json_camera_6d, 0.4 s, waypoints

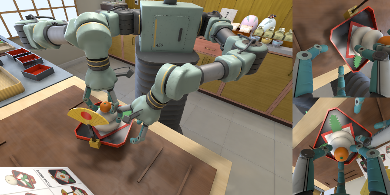R -141 27 505, -5 78 63, -20 61 -77, 52, tips 0 -34 146, 29 17 147, -30 17 147. L -54 102 506, -51 60 62, -83 -53 -18, 78, tips 0 47 147, 41 -23 147, -41 -24 147. Base. Camera 515, 5 -77 -63
{"right": {"position": [-0.141, 0.027, 0.505], "rotation": [0.979, 0.163, -0.126, -0.200, 0.610, -0.767], "gripper": 0.052, "thumb": [0.000, -0.034, 0.146], "index": [0.029, 0.017, 0.147], "middle": [-0.030, 0.017, 0.147]}, "left": {"position": [-0.054, 0.102, 0.506], "rotation": [-0.220, 0.603, -0.767, -0.832, -0.526, -0.175], "gripper": 0.078, "thumb": [0.000, 0.047, 0.147], "index": [0.041, -0.023, 0.147], "middle": [-0.041, -0.024, 0.147]}, "base": [0.000, 0.000, 0.000]}

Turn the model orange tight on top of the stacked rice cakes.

{"right": {"position": [-0.141, 0.029, 0.506], "rotation": [0.979, 0.163, -0.124, -0.199, 0.611, -0.766], "gripper": 0.037, "thumb": [0.000, -0.026, 0.146], "index": [0.022, 0.012, 0.147], "middle": [-0.023, 0.013, 0.147]}, "left": {"position": [-0.058, 0.103, 0.511], "rotation": [-0.220, 0.603, -0.766, -0.833, -0.525, -0.174], "gripper": 0.079, "thumb": [0.000, 0.048, 0.147], "index": [0.041, -0.024, 0.147], "middle": [-0.041, -0.024, 0.147]}, "base": [0.000, 0.000, 0.000]}
